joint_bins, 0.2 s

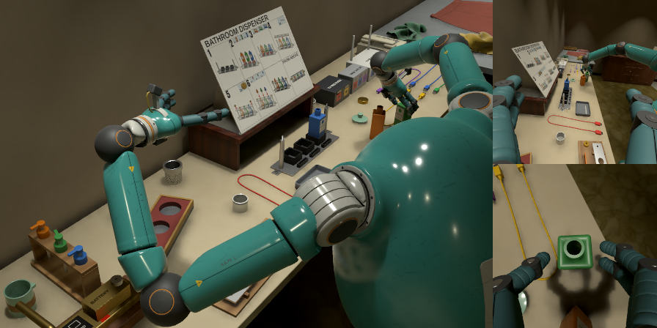R joints 101 71 -122 57 -91 65 17, 532 -656 95, -6 -58 -81, -100 10 0, 62, tips 0 -40 145, 12 39 147, -12 39 147. L joints 31 62 26 110 -48 71 -125, 427 259 422, 28 -96 -7, -96 -29 5, 126, tips 0 75 145, 12 -74 147, -12 -74 147. Torso joints 450. Base. Camera -485 842 969, 66 -52 -54, -62 -78 0

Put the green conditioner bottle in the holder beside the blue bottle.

128 128 128 128 128 128 128 87 128 138 128 128 118 128 128 118 128 128 128 128 128 128 128 128 255 128 128 128 128 128 128 128 128 128 128 128 128 128
